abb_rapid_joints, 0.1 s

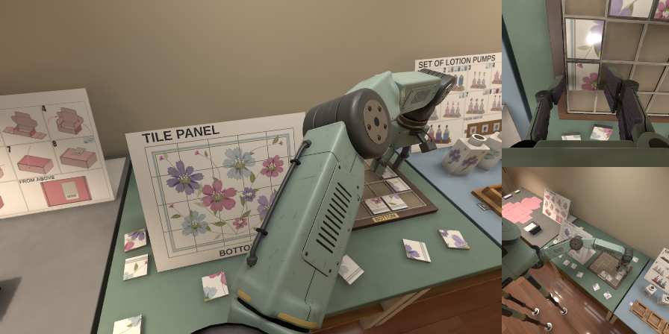R joints 36 115 137 46 39 80 111, 646 -539 41, -1 0 -100, -4 100 0, 61. Torso joints 598. Base. Camera 237 -19 513, 72 -17 -68, -23 -97 0
MoveAbsJ [36.2,115.1,136.5,46.2,39.1,79.9,111.1], vmax, fine, tool0;
g_MoveTo 61.2;
Set_torso [597.6];
Set_base [0.0,0.0,0.0];

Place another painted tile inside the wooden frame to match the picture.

MoveAbsJ [30.8,115.9,129.2,50.1,44.6,81.1,98.5], vmax, fine, tool0;
g_MoveTo 62.8;
Set_base [0.0,0.1,0.0];
